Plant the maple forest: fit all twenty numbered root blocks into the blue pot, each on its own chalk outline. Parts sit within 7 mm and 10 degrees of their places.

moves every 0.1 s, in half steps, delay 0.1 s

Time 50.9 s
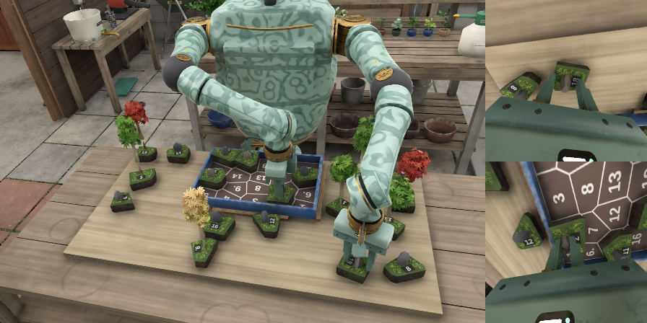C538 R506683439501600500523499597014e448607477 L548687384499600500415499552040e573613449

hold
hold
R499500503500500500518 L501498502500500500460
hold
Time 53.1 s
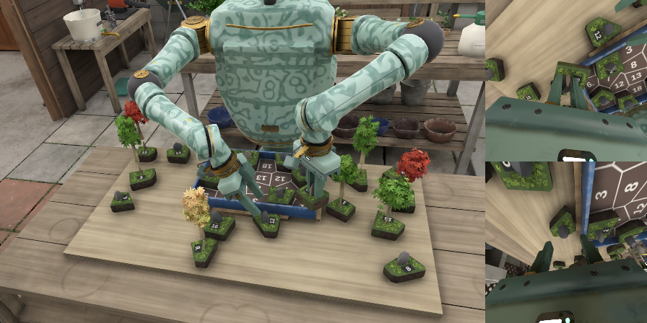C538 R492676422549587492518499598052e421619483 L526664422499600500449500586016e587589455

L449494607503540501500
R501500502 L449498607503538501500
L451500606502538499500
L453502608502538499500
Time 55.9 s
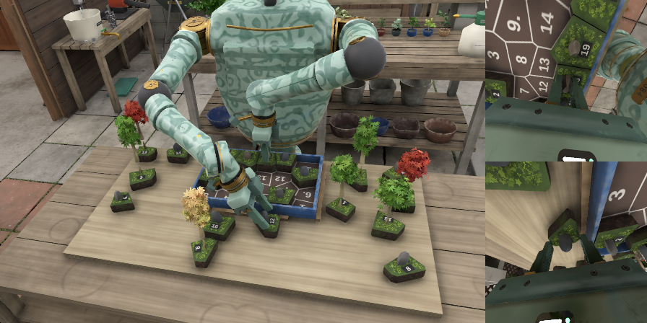C538 R497686420550586491519499598052e426625481 L499683481499600502521498598016e557595452

R500498500501500502460 L501500502500500500516
R500498500501500502460
R501498502500500500465
hold
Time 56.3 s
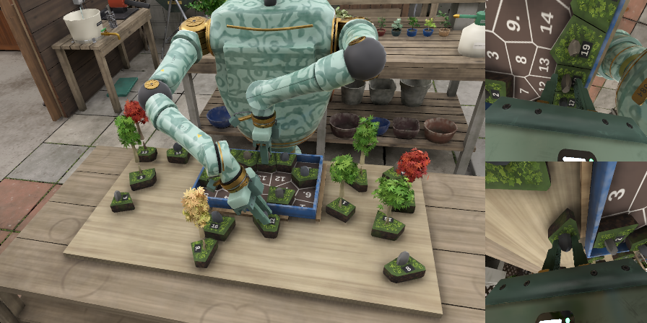C538 R497686420549587492518499598022e427625481 L499683481499600502521498598032e557595452

hold
R500500500
hold
hold
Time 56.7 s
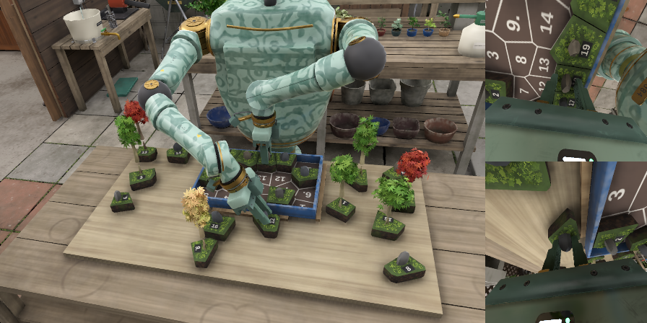C538 R497686420550586492519499598022e426625481 L499683481499600502521498598032e557595452

L500484500
L500466500500500500508
L502450495
L505444485
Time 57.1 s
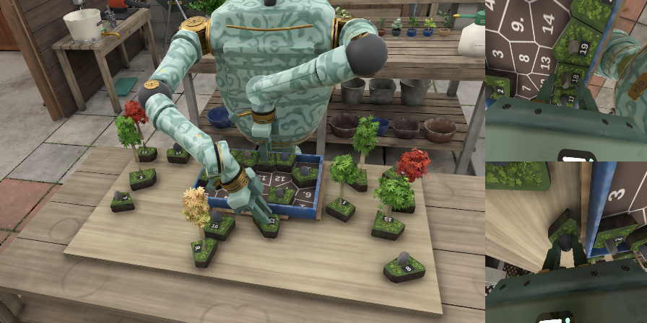C538 R497686420550586492519499598022e426625481 L499679481499600502521498598040e558593452

L515444463
L522450441
L532460421
L537470406499496498500
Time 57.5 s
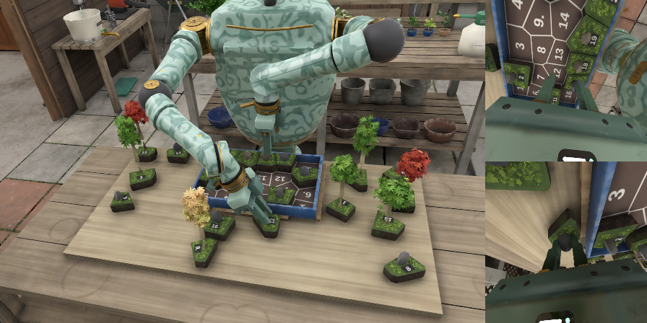C538 R497686420550586492519499598022e427625481 L502668472499600502521498598040e566586453

L543478398499490498500
L545484399500484500500
L547488399500482500500
R501498502 L548492401499480498500
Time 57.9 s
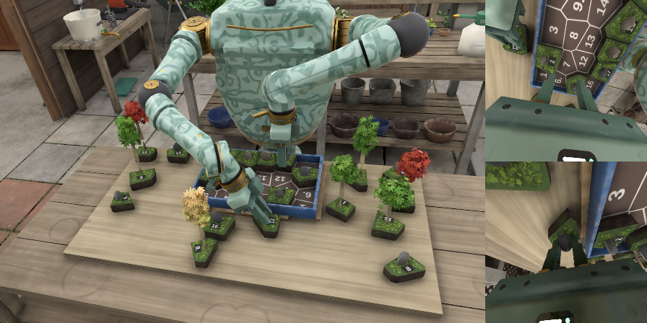C538 R497686420550586492519499598022e426625481 L512663451499600502513498599040e579585455

R501484502498498501500 L548494401497480499500
R501468502500494500500 L550496402497480499500
R502450506500478500500 L552498401497480499500
R501440510500462500500 L555500402497480499500
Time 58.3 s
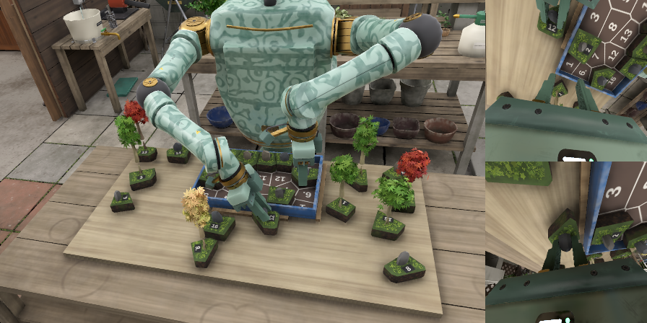C538 R497682421550587493515499599022e426623481 L522662430499600502499498600040e586586456

R502430518500450500500 L555502402498482501500
R504428530500444500500 L558506405498482501500
R512430551500438500500 L564510410497480499500
R514436571500432500500 L568512417497480499500
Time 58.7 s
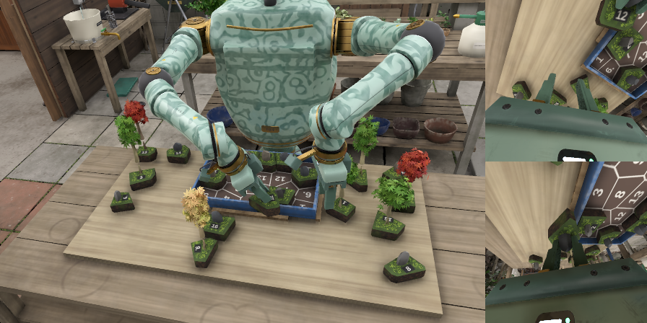C538 R498668425549587511479500598022e430615479 L534663410498600502485498599040e588590455

R519450589500426500500 L575518425499480498500
R523468600500424500500 L582522431499480498500
R526486605502422499500 L586526438497480499500
R528500605502422499500 L589528445497482499500
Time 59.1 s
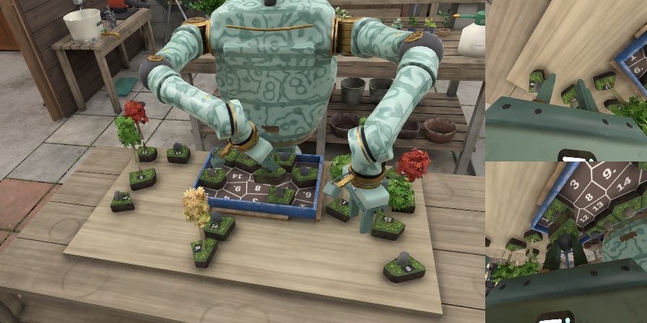C538 R502659443537587533433501574022e433607479 L550667394499600502471498596040e588595453

R528512598500428500500 L587530457497482499500
R524516585500436500500 L577528466497484499500
R516514564501452502500 L557522476497490499500
R511512543501468502500 L539514484499494498500
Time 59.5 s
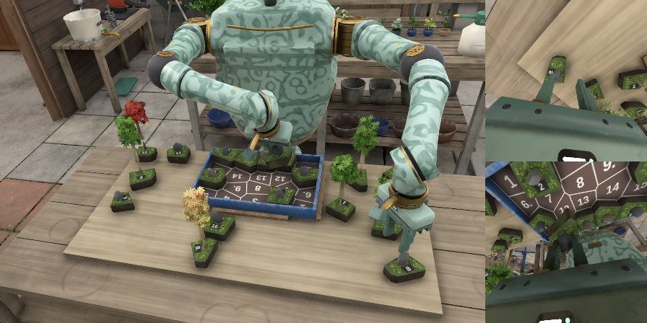C538 R507661460520587546407501538022e439604478 L566673386498600501461498592040e589602453

R505506521500484500500 L519506493
hold
hold
hold
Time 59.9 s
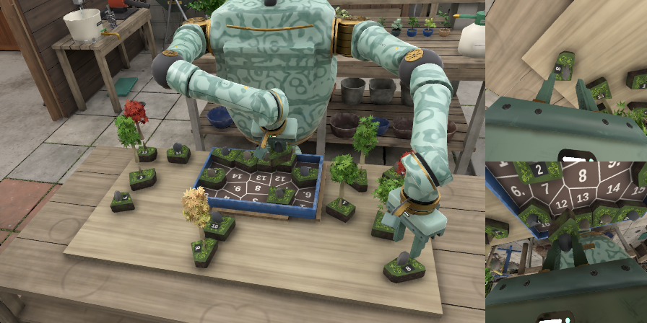C538 R508662466512587549403500523022e442604477 L571675384499600501458499591040e589605452

hold
R499510504 L501514502
R499524509 L503530501498500501500
R498536507 L503540503
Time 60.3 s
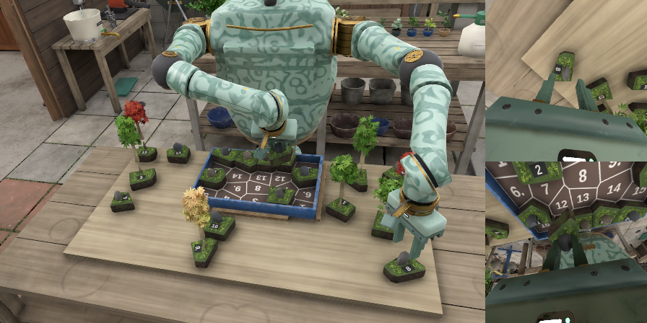C538 R508664466512587548403501523022e441604477 L572677384499600501458499591040e589605452

R499540504 L501538502
R501542502 L501534502
R501542502 L498528501
R500540500 L498520501
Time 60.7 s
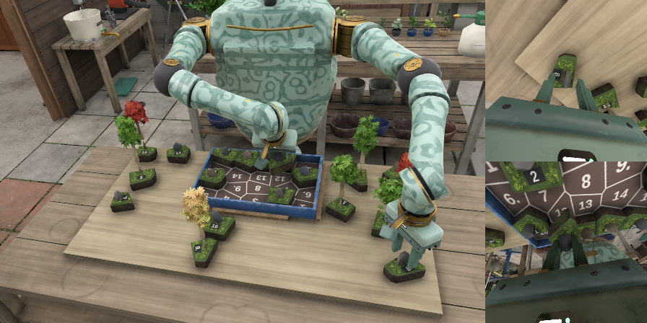C538 R508673467512587549403500524022e441610477 L572685384499600500458499591040e589610452

R500536500 L500512500
R501530502 L501504502
R501522502
R501516502
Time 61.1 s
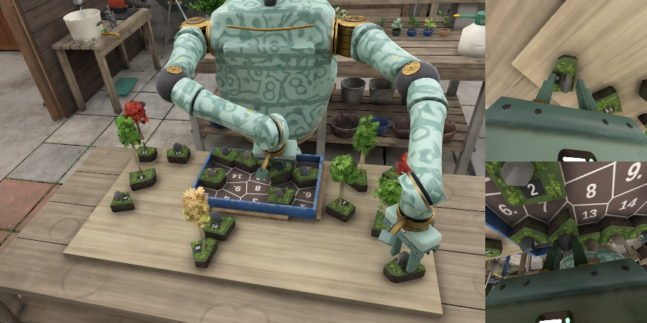C538 R508680467512587549403500524022e442614477 L572687384499600500458499591040e588612452

R500510500
R500504500
hold
R499500503500500500500
R499500503500500500525 L500498500500500500460
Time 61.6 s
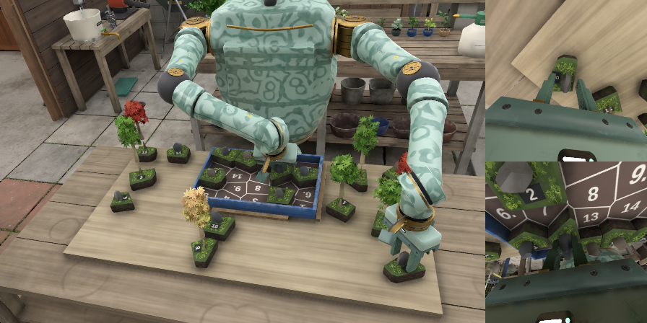C538 R508682467512586549403500524022e443616477 L572687384499600500458500591040e588612452

hold
hold
R500500500
hold
hold
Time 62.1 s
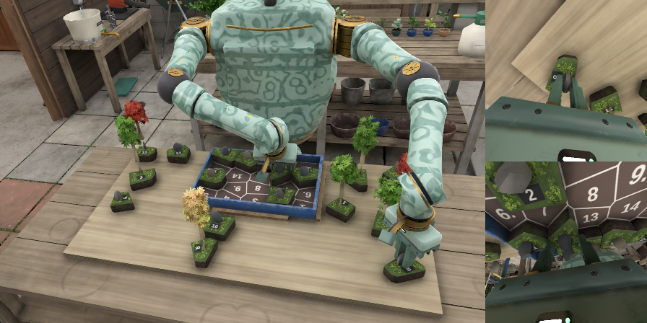C538 R508682467512586549403500524047e443616477 L572687384499600500458499591015e588612452

hold
R498486494 L499484503500498500500
R495472487500502500500 L499468503500494500500
R489458481500504500500 L497452503500482500500
R479454476500508500500 L491442505500470500500
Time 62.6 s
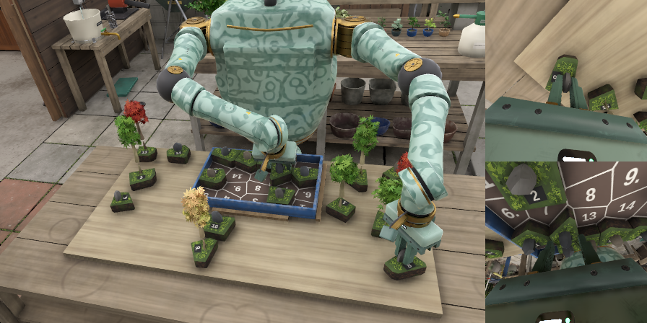C538 R508679465512586549403500524047e443614477 L572683384499600500455499589015e589610452

R457456473500514500500 L472430512498456501500
R434462475500520500500 L454426520498448501500e505444507
R412470480500524500500 L436432529500444500500e494444508
R401478484500528500500 L427440534500442500500
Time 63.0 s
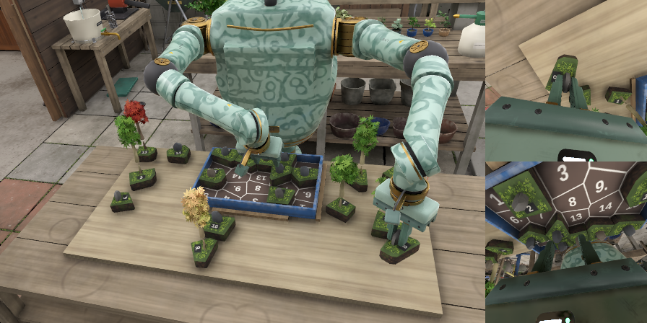C538 R497670459518587547406500535047e435609478 L565669387499600499429500570015e591601453

R396486488500528500500 L424452537500442500500
R394490488500528500500 L424462542498444501500
R395494490501528502500 L423470546498446501500
R393496491503528501500 L424476550499446503500
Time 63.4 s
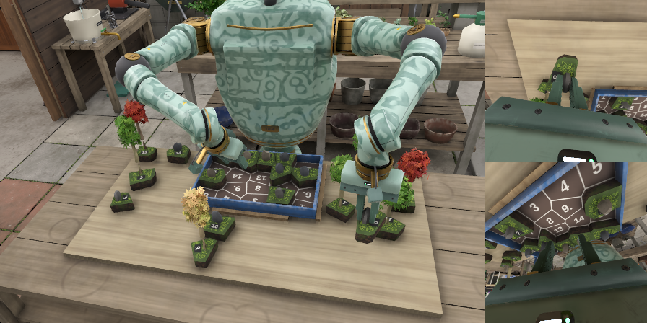C538 R475667456527587542416501554047e415607485 L549660395499600499407500537015e589592455

R394496493502526499500 L428482553501444502500
R396496492500526500500 L428488555501444502500
R396496492498526501500 L426490556500446500500
R394496493501528502500 L429496557500446500500
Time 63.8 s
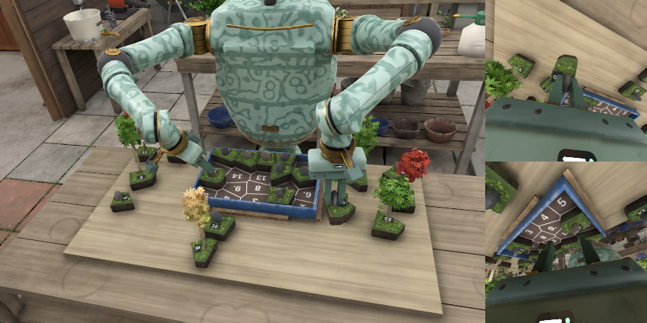C538 R453667454535586536428500569047e400606495 L533657406499600499400499498015e586588455

R392496494501528502500 L430500561500446500500
R392498495500528500500 L435502561499446503500
R395498497500526500500 L438504564499448503500
R394498501500526500500 L440506566500448500500
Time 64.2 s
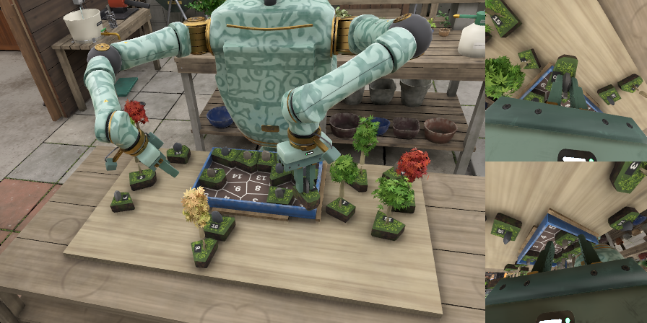C538 R430666453542586528444501583047e390606505 L519657418500600498408499460015e580586455

R394496506501528502500 L444508569500448500500e466492499
R396496511501528502500 L447508572501448502500e468492501
R403496515500526500500 L451510572499448503500
R417496517498522501500 L451510572498446501500
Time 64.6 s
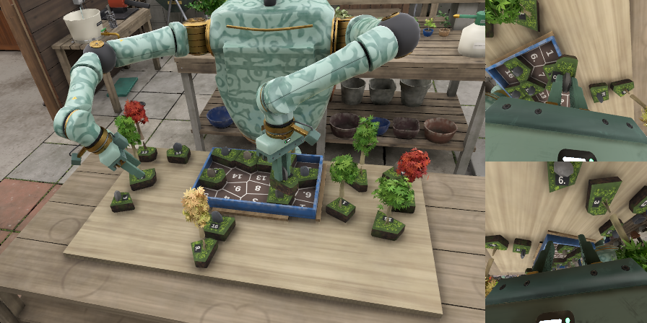C538 R408666454547586520461500592047e384606514 L507659432500600499429499430015e574584454

R440496515501514502500 L452512574500448500500
R459498510501508502500 L454514574501448502500
R480498505500504500500 L460512567501452502500
L466512561501458502500
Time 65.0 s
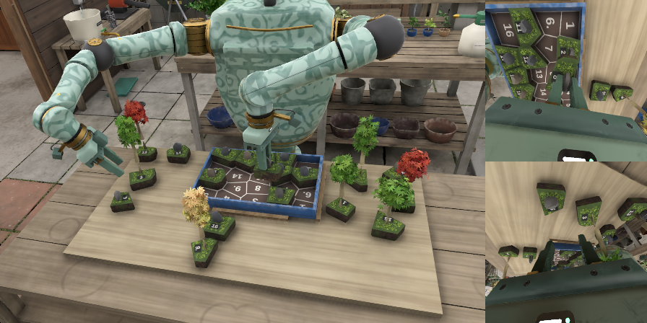C538 R397666457548586515470500595047e381607519 L497662447501600498459499409015e566585454

L475508549500470500500
L483506536500480500500
L492502520500490500500
L496500508
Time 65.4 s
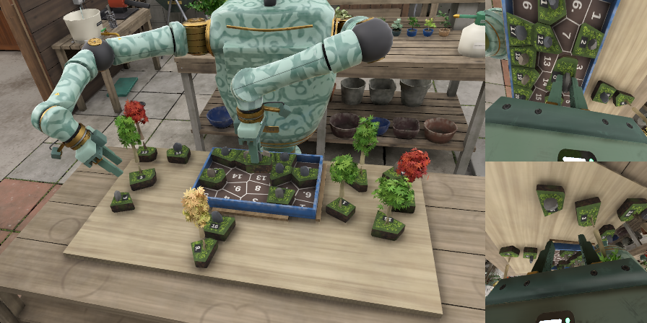C538 R396665457548586515470500596047e381607519 L492664456501600499478499402015e560586454

hold
hold
L497508499501500504500
L496520499504500505500
L497532499504500505500
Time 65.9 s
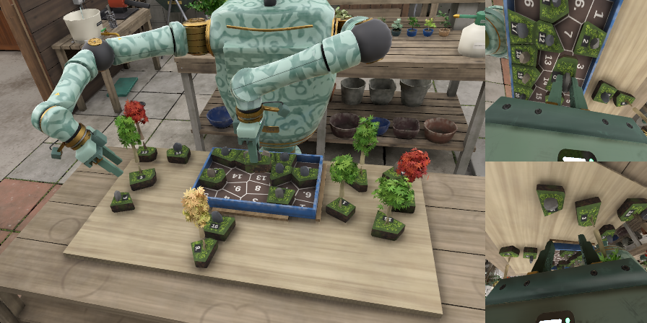C538 R396665457548586515470500596047e381607519 L491664457500600499479499402015e559587454

L499540498
L500544500
L501542502
L501538502
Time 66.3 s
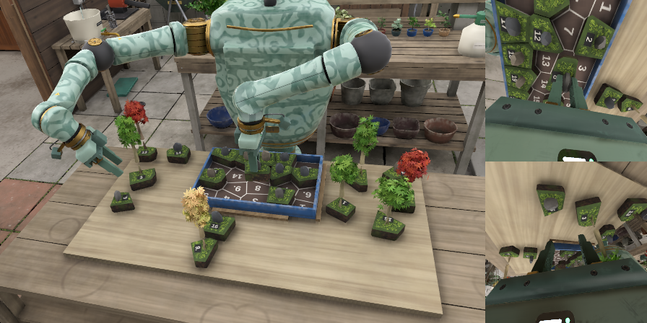C538 R397665457548586515470500596047e381607519 L491671456498600501479500402015e559593452

L501536502
L501530502
L501522502
L500514500
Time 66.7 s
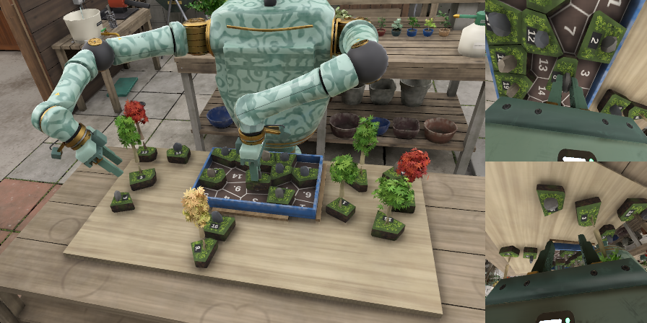C538 R397665457548586515470500596047e381607519 L491680456498600501479500402015e558597451

L500510500500500500517
L500506500
hold
hold
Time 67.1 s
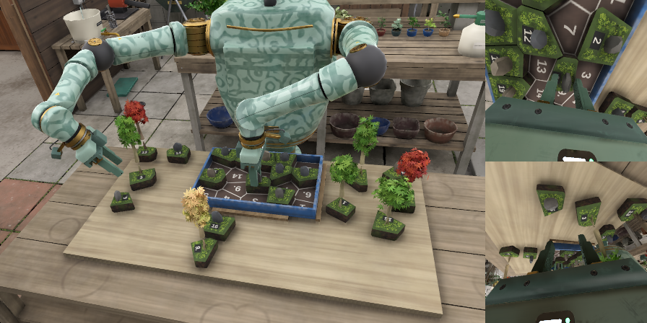C538 R396665457548586515470500596047e381607519 L491683456498600501479500402032e557599451

hold
hold
L501484502
L501468502501500502500
L497456497502500506500
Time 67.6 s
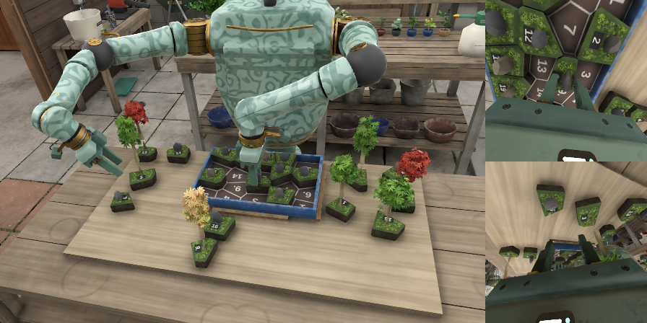C538 R396665457548586515470500596047e381607519 L491681456498600501479500402032e557599451

L492450490501502510508
L482452474503504516500
L470458457505504521500
L458472436509504526500
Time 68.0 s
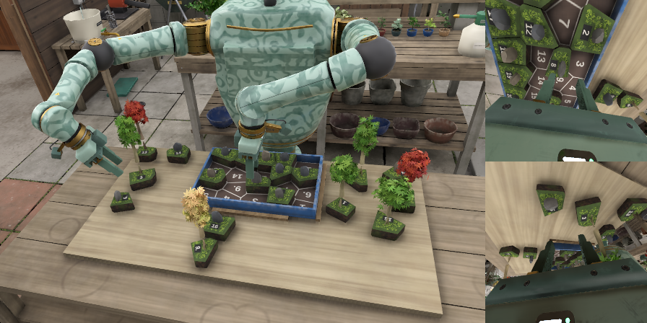C538 R397665457548586515470500596047e381607519 L488671452489599503477500403040e562595451

L451486422509506533500
L447506415510506535500
L445520416510506535500
L445526422509506533500
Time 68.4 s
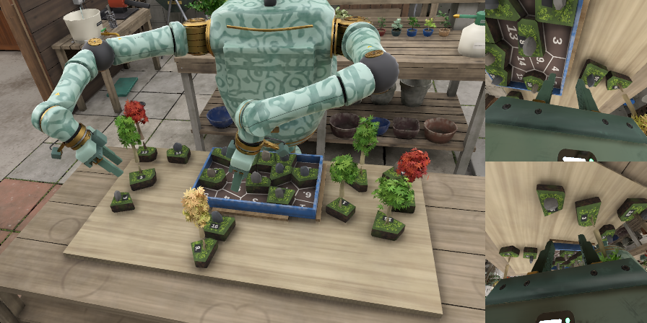C538 R397665457548586515470500596047e381607519 L478670436468594511473502404040e564603450

L451526432508506529500
L464522451505504521500
L477516470502502512500
L489506487
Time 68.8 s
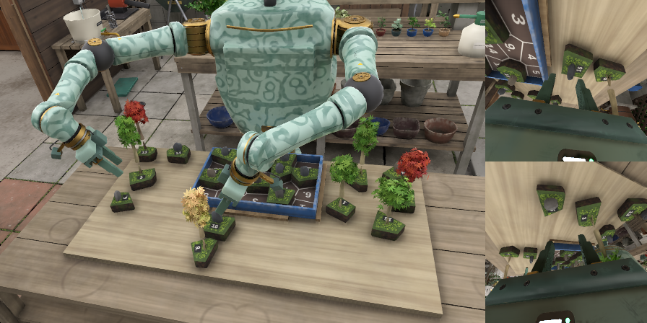C538 R396665457548586515470500596047e381607519 L469675423452586517469502405040e558616450

L497502497499498503500
hold
hold
L496506501
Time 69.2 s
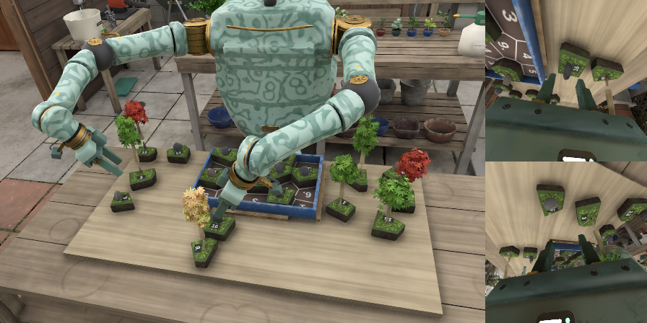C538 R397665457548586515470500596047e381607519 L469675422451585517470502405040e556617450

L490518501497500499500
L484528503
L482530504
L485530505
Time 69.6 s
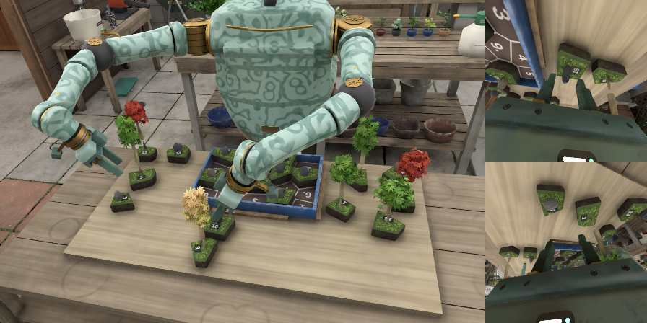C538 R396665457548586515470500596047e381607519 L466680422451586516470501405040e554619451

L487524505
L491518505
L493510505
hold
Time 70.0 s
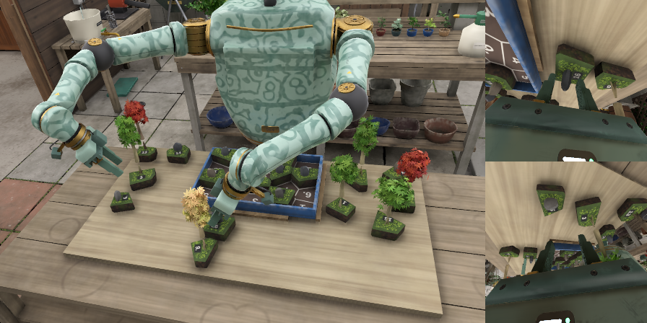C538 R396665457548586515470500596047e381607519 L464685423451586516470501405040e550622452

hold
L502498499500500500460
hold
hold
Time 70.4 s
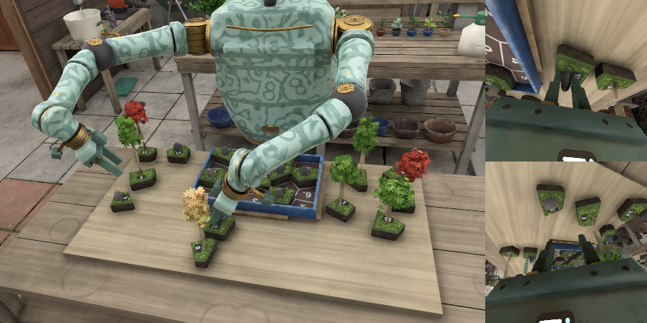C538 R397665457548586515470500596047e381607519 L464685423451586516470501405015e550623452

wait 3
L501484502
L501468502
L507450508
L512444517500506500500
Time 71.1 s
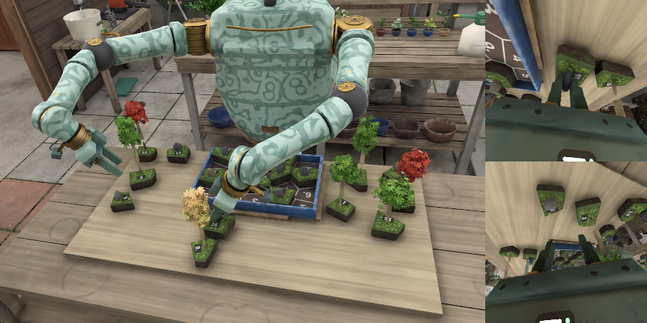C538 R396665457548586515470500596047e381607519 L464682423451586516470501405015e550621452

L523446528500528500500
L530452538502552499500
L537456546502568499500
L543458551502574499500
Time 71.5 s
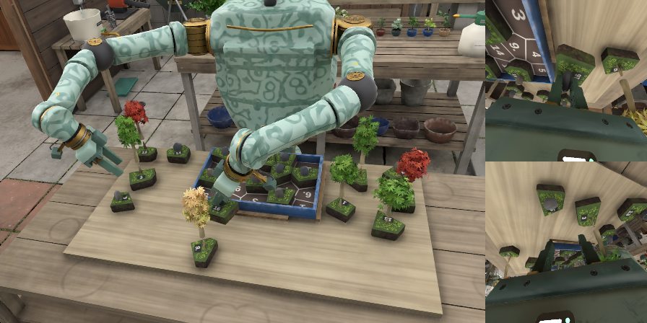C538 R397665457548586515470500596047e381607519 L468671428455586524453501412015e554615450

L547460556502576499500
L550460557502578499500
L552464556502578499500
L555468553502578499500
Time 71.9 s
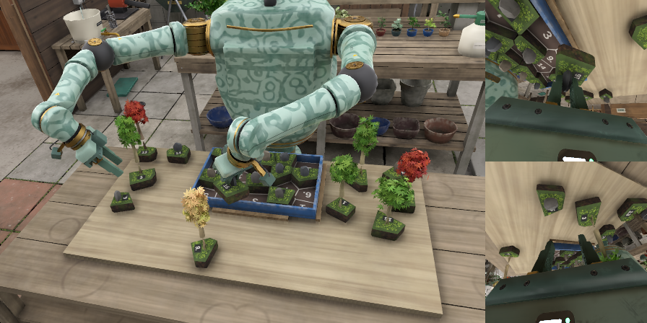C538 R397665457548586515470500596047e381607519 L477663439474586544415500448015e553608451

L558472552501578497500
L560474551501578497500
L562480550501578497500
L563484548502578499500
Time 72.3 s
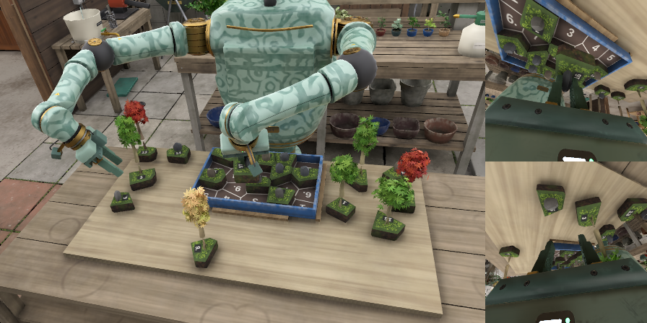C538 R396665457548586515470500596047e381607519 L488658450501586551400501501015e552600452

L565490545504578499500
L568494542502578499500
L567500540501578497500
L566506538501578497500
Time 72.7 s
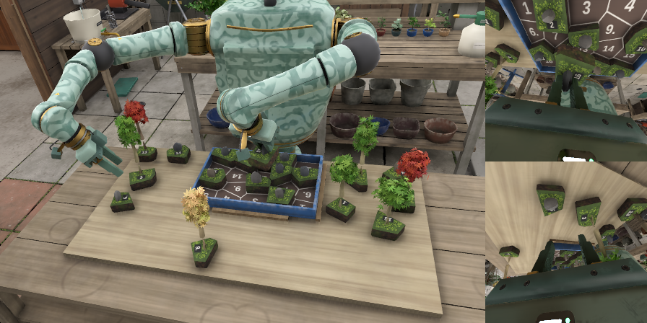C538 R396665457548586515470500596047e381607519 L501656459528586543415501553015e554592453

L566510536501578497500
L564510532502578499500
L564510531502578499500
L562512531502576499500
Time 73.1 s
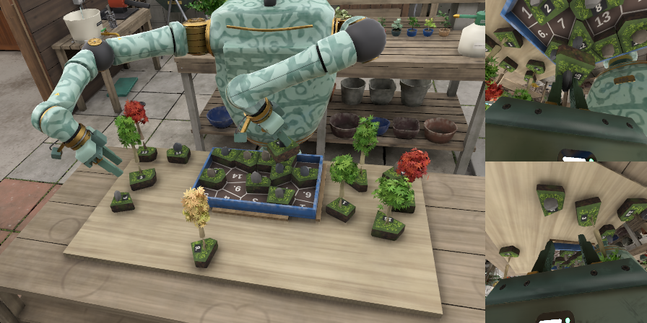C538 R396665457548586515470500596047e381607519 L515658466546586521456501590015e557585455

L555512529501570497500
L547510526501562497500
L536506519502546499500
L526504512502530499500
